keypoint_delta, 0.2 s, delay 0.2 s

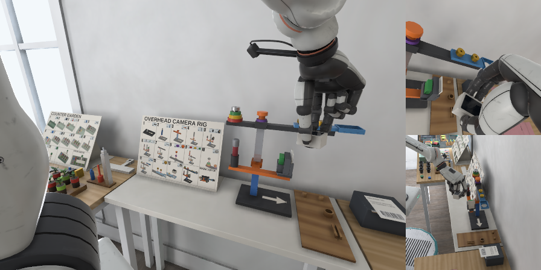R 278 136 435, 9 100 -1, 78 -6 62, 37, tips 21 36 176, 33 94 178, 9 95 177, -15 61 79, -32 59 72. Camera 481, 0 31 95, 100 -1 0

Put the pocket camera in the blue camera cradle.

R579473529527500511486500508t501518496i499489497m500493498r500500500l501500500
